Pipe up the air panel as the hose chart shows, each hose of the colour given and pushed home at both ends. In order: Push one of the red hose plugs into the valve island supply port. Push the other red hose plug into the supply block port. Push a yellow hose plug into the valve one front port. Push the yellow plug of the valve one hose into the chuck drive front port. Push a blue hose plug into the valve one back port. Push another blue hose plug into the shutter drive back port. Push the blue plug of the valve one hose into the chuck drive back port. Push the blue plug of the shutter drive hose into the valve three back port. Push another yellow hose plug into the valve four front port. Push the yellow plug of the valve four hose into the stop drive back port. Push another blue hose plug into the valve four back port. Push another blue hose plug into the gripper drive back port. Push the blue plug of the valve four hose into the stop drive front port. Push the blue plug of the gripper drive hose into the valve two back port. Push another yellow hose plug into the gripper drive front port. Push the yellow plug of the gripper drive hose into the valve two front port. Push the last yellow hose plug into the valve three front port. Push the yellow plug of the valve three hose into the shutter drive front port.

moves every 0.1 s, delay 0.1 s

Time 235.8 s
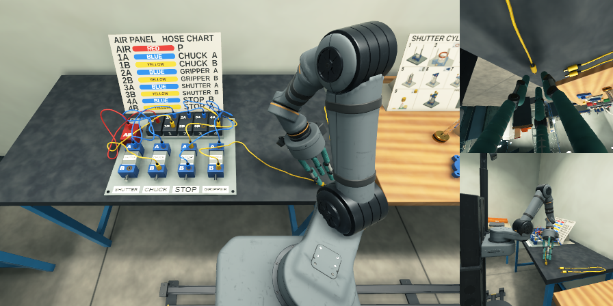C555 R575661340559576472502533594032e542552336 E500555

R498515500497500493500
R500513499
R501507499
hold
R500503500
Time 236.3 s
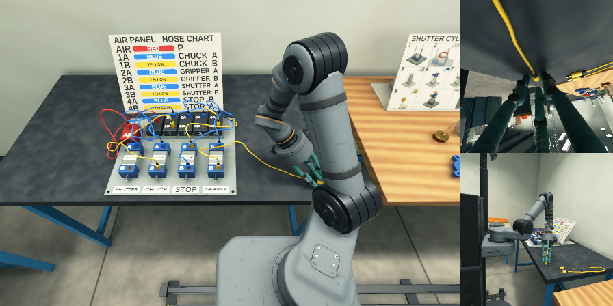C555 R574666340564571471504535594031e536559343 E500555

hold
R500503500499500500490
R500503500499500501490
R500503500500500501490
R500503499500500501473
hold
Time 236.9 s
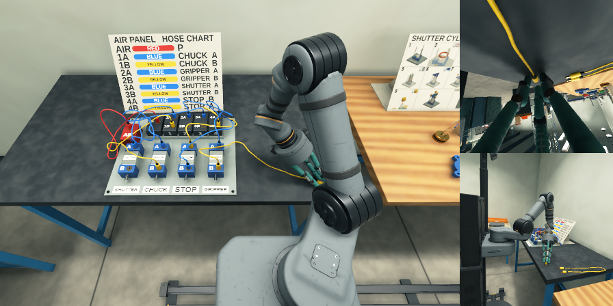C555 R574666340564571471504535594020e535559343 E500555

hold
hold
hold
hold
hold
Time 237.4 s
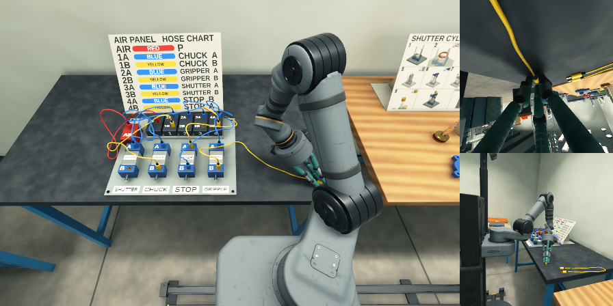C555 R574666340564571471504535594016e536559343 E500555

R500491500500499502500
R499481500502498505500
R498469500503497508500
R497460501503496509500
R496451502504495511500
